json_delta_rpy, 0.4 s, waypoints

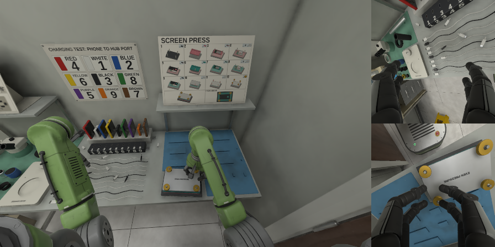R 435 -35 108, 1 0 -100, 34 94 0, 23, tips 18 -20 147, 18 20 146, -18 20 147, -18 -20 147. L 417 505 223, 19 47 -86, -26 -82 -50, 126, tips 18 74 147, 18 -74 146, -18 -74 146, -18 74 147. Base. Camera 116 4 720, 74 3 -67, 4 -100 0

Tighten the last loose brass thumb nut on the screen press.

{"right": {"position": {"x": -16.8, "y": 0.3, "z": 2.2}, "rotation": {"roll": 0.0, "pitch": 0.3, "yaw": 35.0}, "grip": 0.19, "thumb": {"thumb_x": 0.0, "thumb_y": -0.2, "thumb_z": 0.0}, "index": {"index_x": 0.0, "index_y": 0.8, "index_z": 0.2}, "middle": {"middle_x": 0.0, "middle_y": -0.1, "middle_z": 0.2}, "ring": {"ring_x": 0.0, "ring_y": -0.3, "ring_z": 0.1}}, "left": {"position": {"x": 0.1, "y": -0.1, "z": 0.2}, "rotation": {"roll": 0.0, "pitch": -0.1, "yaw": 0.0}, "thumb": {"thumb_x": 0.0, "thumb_y": -0.1, "thumb_z": 0.0}, "index": {"index_x": 0.0, "index_y": 0.2, "index_z": 0.1}, "middle": {"middle_x": 0.0, "middle_y": 0.2, "middle_z": 0.0}, "ring": {"ring_x": 0.0, "ring_y": 0.1, "ring_z": -0.1}}, "base": {"forward": -0.1, "left": 0.0, "turn_left": 0.0}}
